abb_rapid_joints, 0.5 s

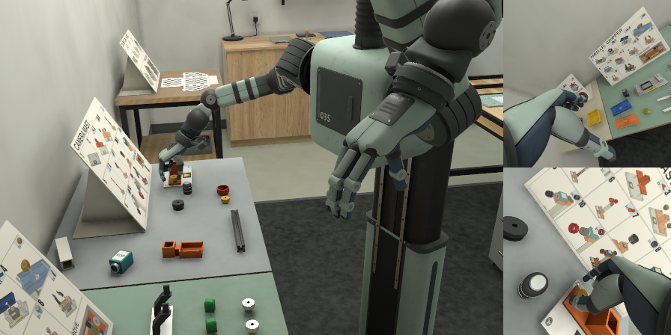R joints 129 124 43 91 39 9 -112, 305 -587 36, 2 1 -100, 97 -25 2, 20, tips 13 17 105, 12 62 106, 6 37 62, -8 34 55. L joints 154 -11 -77 113 -72 -22 -13, 396 396 442, 0 0 -100, -100 0 0, 81, tips 13 10 103, 18 -89 104, 3 -89 105, -11 -90 102. Torso joints 820. Base. Camera 750 774 710, -43 -80 -42, -87 49 -3
T_ROB_R: MoveAbsJ [128.7,124.2,43.0,91.1,39.4,8.6,-111.7], vmax, fine, tool0;
T_ROB_R: g_MoveTo 20.2;
T_ROB_R: Set_thumb [13.1,16.5,104.6];
T_ROB_R: Set_index [11.8,61.6,106.2];
T_ROB_R: Set_middle [5.5,37.0,62.1];
T_ROB_R: Set_ring [-8.2,33.9,55.3];
T_ROB_L: MoveAbsJ [154.3,-10.5,-77.4,113.1,-72.5,-21.8,-12.9], vmax, fine, tool0;
T_ROB_L: g_MoveTo 80.6;
T_ROB_L: Set_thumb [12.6,10.3,103.3];
T_ROB_L: Set_index [17.7,-89.0,104.3];
T_ROB_L: Set_middle [3.4,-89.5,105.3];
T_ROB_L: Set_ring [-10.5,-90.1,102.1];
Set_torso [819.7];
Set_base [0.0,0.0,0.0];

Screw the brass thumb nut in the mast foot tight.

T_ROB_R: MoveAbsJ [126.5,124.8,43.9,89.6,39.0,7.0,-113.6], vmax, fine, tool0;
T_ROB_R: g_MoveTo 19.2;
T_ROB_R: Set_thumb [12.5,17.3,104.5];
T_ROB_R: Set_index [11.6,61.8,106.2];
T_ROB_R: Set_middle [5.5,37.0,61.4];
T_ROB_R: Set_ring [-8.2,33.9,55.4];
T_ROB_L: MoveAbsJ [154.3,-10.4,-77.3,113.0,-72.5,-21.8,-12.9], vmax, fine, tool0;
Set_base [-0.1,0.0,0.0];
